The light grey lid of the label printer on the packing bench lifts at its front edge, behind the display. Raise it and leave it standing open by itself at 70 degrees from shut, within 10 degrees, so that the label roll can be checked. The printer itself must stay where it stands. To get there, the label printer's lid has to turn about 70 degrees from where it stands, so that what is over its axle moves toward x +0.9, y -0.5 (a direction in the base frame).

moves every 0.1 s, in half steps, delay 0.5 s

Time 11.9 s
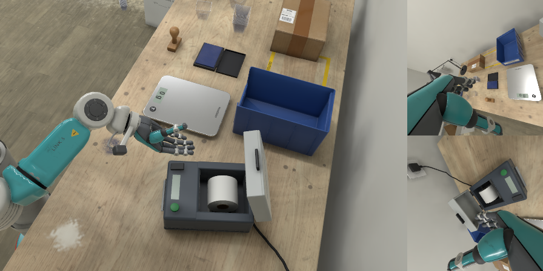C555 R501631336598482497518598499064t510492581i514569582m502569582r492570580l481569568e427626303 L463594410500600500410500455063t510508581i514431582m503430583r492430580l481431568e400582417

hold
hold
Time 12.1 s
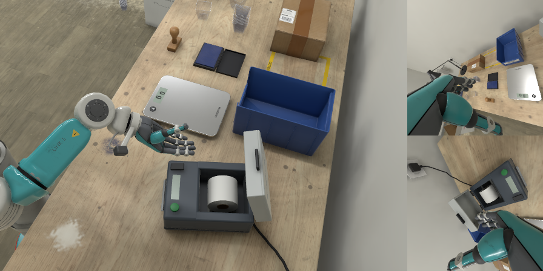C555 R501631336598482497518598499064t510492581i514569582m502569582r492570580l481569568e427626303 L463594410500600500410500455063t510508581i514431582m503430583r492430580l481431568e400582417

hold
hold
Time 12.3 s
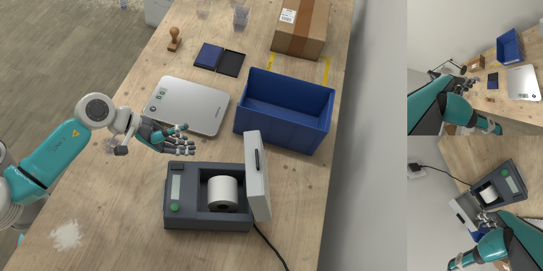C555 R501631336598482497518598499064t510492581i514569582m502569582r492570580l481569568e427626303 L463594410500600500410500456063t510508581i514431582m503430583r492430580l481431568e400582417

hold
hold
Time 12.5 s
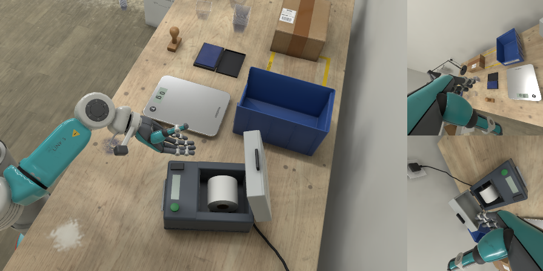C555 R501631336598482497518598499064t510492581i514569582m502569582r492570580l481569568e427626303 L463594410500600500410500455063t510508581i514431582m503430583r492430580l481431568e400582417

hold
hold
